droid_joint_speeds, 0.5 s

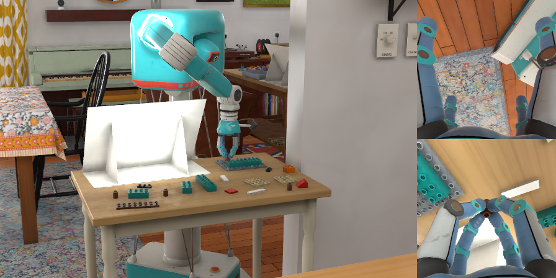R joints 62 63 -98 119 -118 60 18, 325 -283 815, -1 -1 -100, -52 -85 1, 10, tips 0 -11 123, 11 0 123, 0 13 123, -13 0 123. L joints -39 6 3 48 62 -14 98, -131 349 477, 7 -3 -100, 97 -22 8, 126, tips 0 73 123, 73 0 123, 0 -73 123, -73 0 123. Torso joints 512. Base. Camera 1048 -2121 1339, -39 89 -23, 92 40 0

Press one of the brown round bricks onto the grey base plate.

[0.20, -0.70, 0.02, -0.37, 0.14, 0.16, -0.33, 1.00, 0.000, 0.000, 0.000, 0.000, 0.000, 0.000, 0.000, 0.000, 0.002, 0.000, 0.000, 0.000, -0.02, -0.01, 0.02, 0.03, -0.05, -0.01, 0.03, 0.00, 0.000, 0.000, 0.000, 0.000, 0.000, 0.000, 0.000, 0.000, 0.000, 0.000, 0.000, 0.000, -0.003, 0.000, 0.000, 0.000]
